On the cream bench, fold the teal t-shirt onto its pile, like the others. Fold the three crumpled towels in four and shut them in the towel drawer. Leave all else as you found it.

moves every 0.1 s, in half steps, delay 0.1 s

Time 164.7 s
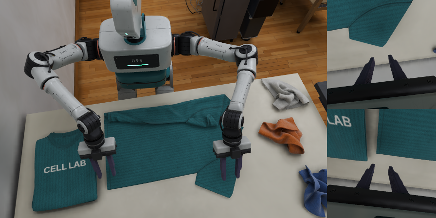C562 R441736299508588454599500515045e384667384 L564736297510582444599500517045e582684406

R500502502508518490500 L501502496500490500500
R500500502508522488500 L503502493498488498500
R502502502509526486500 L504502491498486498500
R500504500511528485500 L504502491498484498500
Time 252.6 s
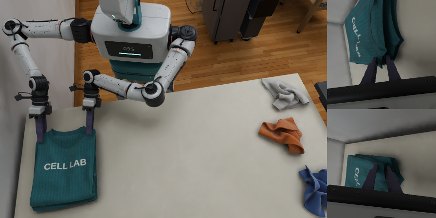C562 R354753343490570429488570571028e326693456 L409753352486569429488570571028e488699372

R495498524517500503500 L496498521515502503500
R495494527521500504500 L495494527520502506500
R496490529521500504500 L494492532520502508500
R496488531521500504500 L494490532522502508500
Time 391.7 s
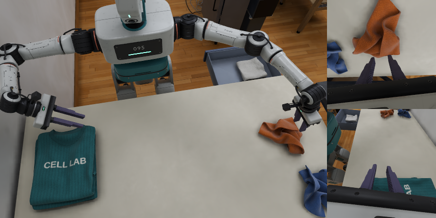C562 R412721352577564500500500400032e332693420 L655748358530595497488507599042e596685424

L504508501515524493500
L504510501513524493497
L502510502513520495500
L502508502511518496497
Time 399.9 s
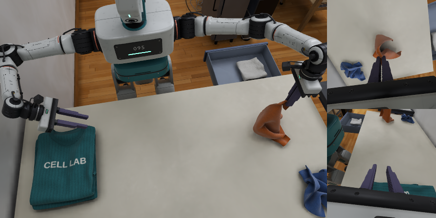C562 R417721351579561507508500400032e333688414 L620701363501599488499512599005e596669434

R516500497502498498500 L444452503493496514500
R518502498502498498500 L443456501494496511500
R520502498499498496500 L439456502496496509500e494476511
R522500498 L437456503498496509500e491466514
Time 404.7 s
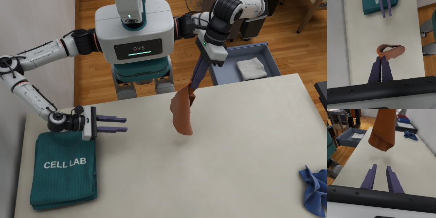C562 R458725349587547515517500401032e346680391 L524667361473591470480526595005e582646431

hold
hold
hold
hold
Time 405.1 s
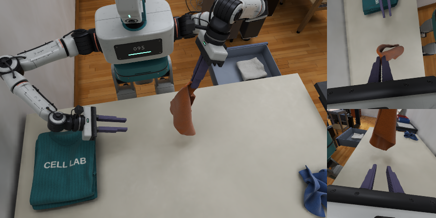C562 R458725349587547515517500401032e346680391 L524667361473591470480526595005e582646431

hold
hold
hold
hold
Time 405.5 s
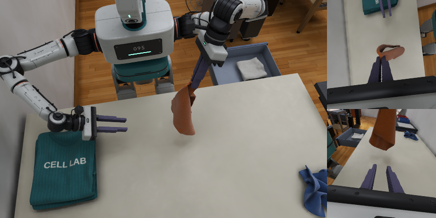C562 R458725349587547515517500401032e346680391 L524667361473591470480526595005e582646431

hold
hold
hold
hold
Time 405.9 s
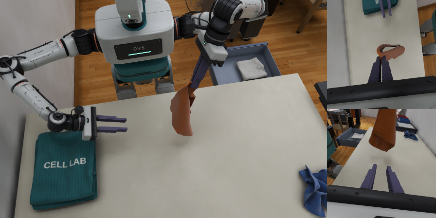C562 R458725349587547515517500401032e346680391 L524667361473591470480526595005e582646431

hold
hold
hold
hold
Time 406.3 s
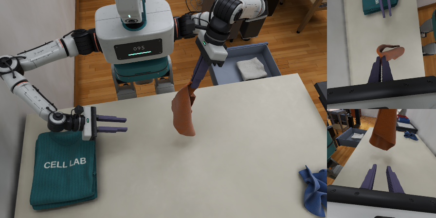C562 R458725349587547515517500401032e346680391 L524667361473591470480526595005e582646431

hold
hold
hold
hold
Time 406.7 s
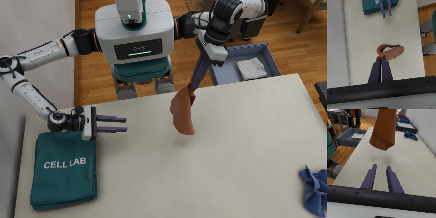C562 R458725349587547515517500401032e346680391 L524667361473591470480526595005e582646431

hold
hold
hold
hold
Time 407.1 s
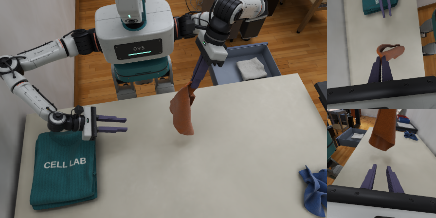C562 R458725349587547515517500401032e346680391 L524667361473591470480526595005e582646431

hold
hold
hold
hold
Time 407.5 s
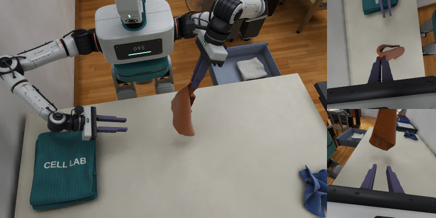C562 R458725349587547515517500401032e346680391 L524667361473591470480526595005e582646431

hold
hold
hold
hold
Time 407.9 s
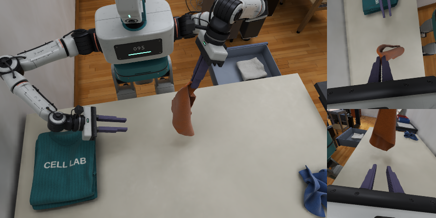C562 R458725349587547515517500401032e346680391 L524667361473591470480526595005e582646431

hold
hold
hold
hold
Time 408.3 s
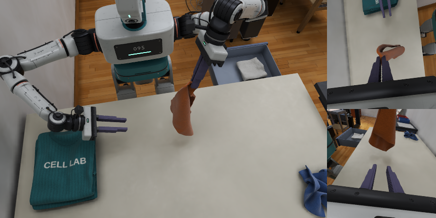C562 R458725349587547515517500401032e346680391 L524667361473591470480526595005e582646431

hold
hold
hold
hold
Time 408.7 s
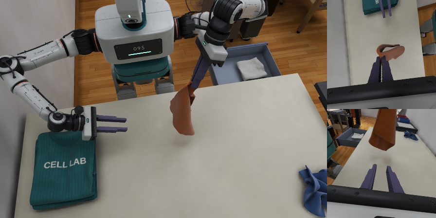C562 R458725349587547515517500401032e346680391 L524667361473591470480526595005e582646431

hold
hold
hold
hold
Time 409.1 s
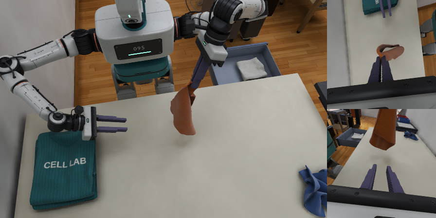C562 R458725349587547515517500401032e346680391 L524667361473591470480526595005e582646431

hold
hold
hold
hold
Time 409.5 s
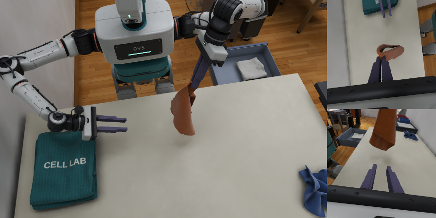C562 R458725349587547515517500401032e346680391 L524667361473591470480526595005e582646431

L500498500500494500500
R502500500500500498500 L500498500500488500500
R504500499500502498500 L498500500500484498500
R504502501500502498500 L498502502500480498500
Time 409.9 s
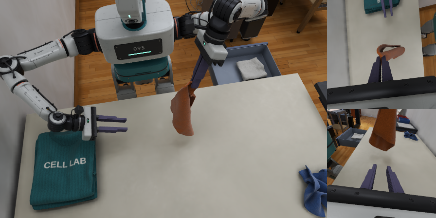C562 R458725349587546515517500401032e346680391 L524667361475591468474526593005e582645432

R504502501500502498500 L498500502500478500500
R506500501500502498500 L500500502498476500500
R508500500502502498500 L500502502500476500500
R508502500501502496500 L500500502500476502500
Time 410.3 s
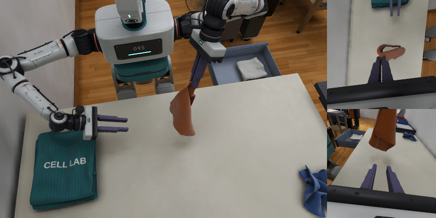C562 R459725350588545513515500401032e346681391 L524668361483591463456526586005e581643433

R508502500499502496500 L498500502500476500500
R506502501500502498500 L498502502500474500500e490482510
R508500500502502498500 L501502504500474500500
R511502502502502498500 L501500504500476500500
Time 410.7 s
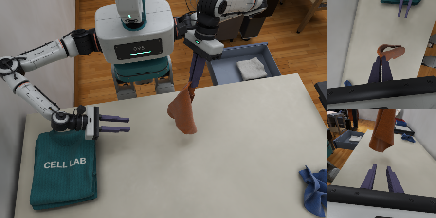C562 R461725350589543512513500401032e346681390 L524668362489591461442526577005e579640435

R509502502500502498500 L500502502500476500500
R508502500499504496500 L498502502500476500500
R508502500 L499502504500476500500
R511502502502502498500 L499502504500474500500
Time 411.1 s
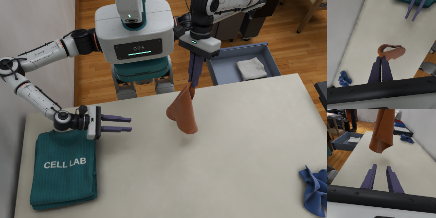C562 R463726350591541510511500401032e346682390 L524668362496591460429526565005e577637436

R513500502501502496500 L501502504500474500500
R511502502499502496500 L501502504500476500500
R510502500499504496500 L499502504500476500500
R510500500501504496500 L499502504500476500500
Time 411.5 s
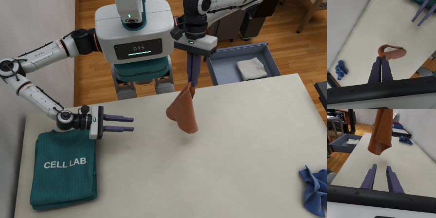C562 R466726350592539509510500400032e346683390 L524669363504591460418526550005e573634436

R510500500501504496500 L499504504500476500500e479482506
R513502502499502496500 L499506504500474500500
R515502501499502494500 L499506504500474500500
R515502501501504494500 L499508504500476500500
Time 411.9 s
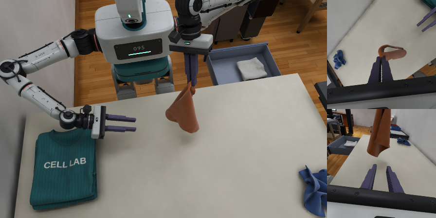C562 R469726350594535507507499400032e346685389 L523670364513591462408526531005e569631437

R515502501501504496500 L499508504500476500500
R515502501501504496500 L499508506500476498500
R516504501501504494500 L499510504500476500500
R516502501 L498514502500476500500
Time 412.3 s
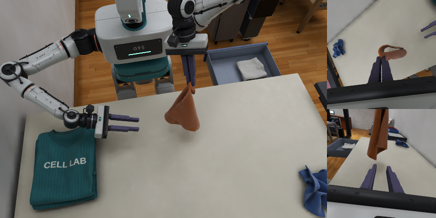C562 R472727351595532504504500400032e347687388 L523672365519591464405526516005e565629437

R518504500499504494500 L500518502500478500500
R520504500501504494500 L500522502500484500500
R518504500501504494500 L500526500500488500500
R518504498501504494500 L500530500500490500500
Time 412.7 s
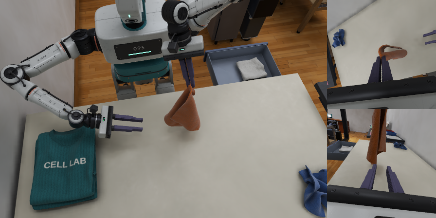C562 R476728351596527502502500400032e348690386 L523676366524591467403526501005e563628435

R516504499499504496500 L500528500500492500500
R512502500499502496500 L500520500500494500500
R506502501 L500510500
hold
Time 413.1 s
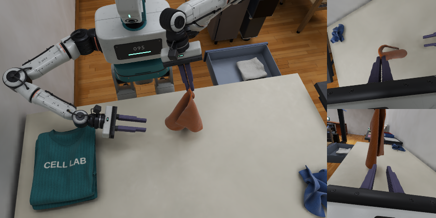C562 R479729351597524500500500400032e350692385 L523681366526591469404526496005e563628434

L500500500
hold
hold
hold
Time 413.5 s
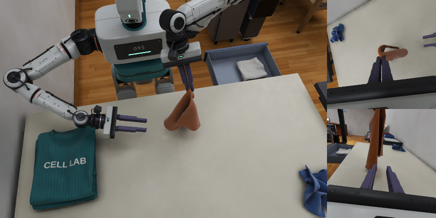C562 R479729350597524500500500400032e350693385 L523682366526591469404526496005e563628434

hold
hold
hold
hold
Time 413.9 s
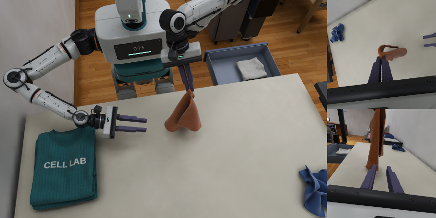C562 R479729350597524500500500400032e349693385 L523682366526591469404526496005e563628434

hold
hold
hold
hold
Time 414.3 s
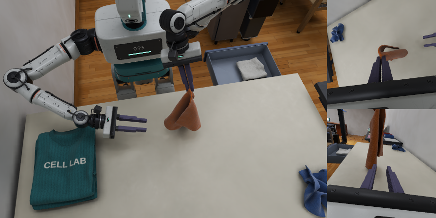C562 R479729350597524500500500400032e349693385 L523681366526591469404526496005e563628434

hold
hold
hold
hold
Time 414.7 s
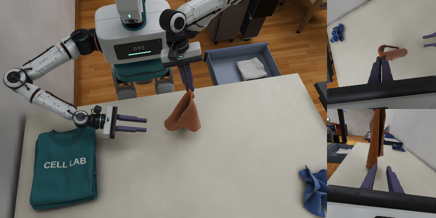C562 R479729350597524500500500400032e349693385 L523681366526591469404526496005e563628434

hold
hold
hold
hold
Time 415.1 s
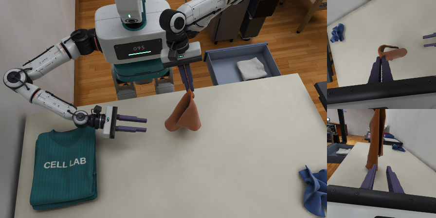C562 R479729350597524500500500400032e349693385 L523681366526591469404526496005e563628434

hold
hold
hold
hold
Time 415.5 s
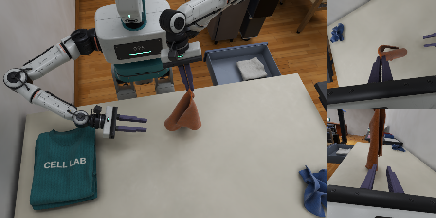C562 R479729350597524500500500400032e349693385 L523681366526591469404526496005e563628434

hold
hold
hold
hold
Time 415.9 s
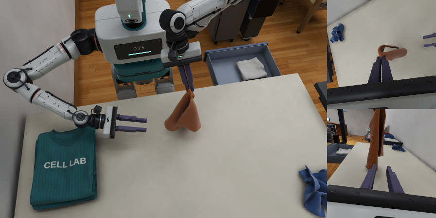C562 R479729350597524500500500400032e349693385 L523681366526591469404526496005e563628434

hold
hold
hold
hold
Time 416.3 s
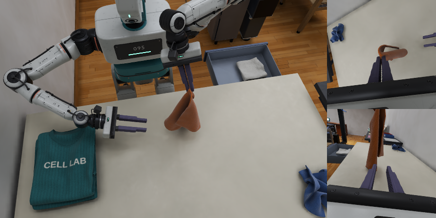C562 R479729350597524500500500400032e349693385 L523681366526591469404526496005e563628434

hold
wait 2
R506492499e503490493
R514484499e510486490 Le503504495
R524476497500498498500e513488485
